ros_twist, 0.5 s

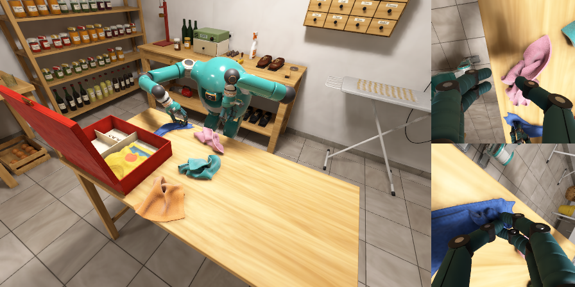R 463 -1 36, -34 43 -84, -51 66 55, 0, tips 0 -8 144, 12 3 147, -12 -5 143. L 443 273 139, -1 -1 -100, 99 -17 -1, 35, tips 0 27 145, 12 -25 147, -12 -26 147. Base. Camera 1271 660 714, -68 -37 -63, -51 86 5

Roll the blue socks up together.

right_twist: {linear: {x: 0.004, y: -0.006, z: -0.009}, angular: {x: 0.13, y: 0.09, z: 0.00}}
right_gripper: {position: 0.000}
right_thumb: {thumb_x: 0.000, thumb_y: 0.000, thumb_z: 0.000}
right_index: {index_x: 0.000, index_y: 0.000, index_z: 0.000}
right_middle: {middle_x: 0.000, middle_y: 0.000, middle_z: 0.000}
left_twist: {linear: {x: 0.000, y: 0.000, z: 0.000}, angular: {x: 0.00, y: 0.00, z: 0.00}}
left_gripper: {position: 0.035}
left_thumb: {thumb_x: 0.000, thumb_y: 0.000, thumb_z: 0.000}
left_index: {index_x: 0.000, index_y: 0.000, index_z: 0.000}
left_middle: {middle_x: 0.000, middle_y: 0.000, middle_z: 0.000}
cmd_vel: {linear: {x: 0.000, y: 0.000}, angular: {z: 0.000}}
